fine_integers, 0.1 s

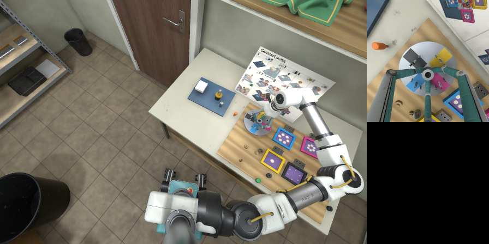R 561 -398 42, 1 0 -100, -20 -98 0, 26, tips 0 -18 199, 16 9 199, -17 10 199. Base. Camera 136 -3 958, 35 6 -93, 16 -99 -1
56080,-39842,4157,31241,-3205,81,2551,0,-1843,19851,1642,940,19914,-1731,1023,19910,0,0,0

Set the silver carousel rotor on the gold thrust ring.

57669,-36695,8550,31108,-4375,64,1048,0,-342,19300,-510,-258,19014,468,-278,19010,2,2,-2
